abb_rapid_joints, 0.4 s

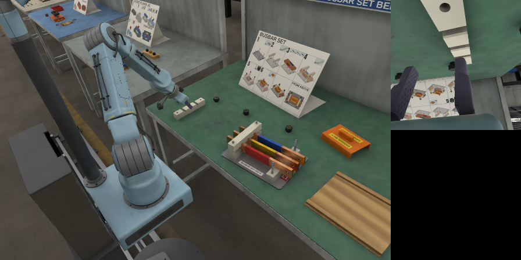R joints -72 44 -35 118 21 4 27, 470 322 73, 51 0 -86, 0 100 0, 50. Torso joints 563. Camera -119 -666 824, 42 65 -63, 78 -62 -12
MoveAbsJ [-72.3,44.1,-35.5,117.7,20.7,3.8,27.1], vmax, fine, tool0;
g_MoveTo 49.5;
Set_torso [563.3];

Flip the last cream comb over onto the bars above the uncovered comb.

MoveAbsJ [-77.1,49.1,-38.6,115.8,23.9,0.3,30.9], vmax, fine, tool0;
